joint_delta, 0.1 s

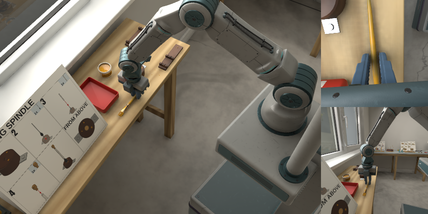R joints -20 52 6 96 -16 34 -63, 558 207 15, 2 -7 -100, -98 -17 -1, 16. Torso joints 516. Base. Camera -137 807 1276, 38 -41 -83, -74 -68 -1

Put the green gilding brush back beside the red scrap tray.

R500500500500500500500511 B500500500
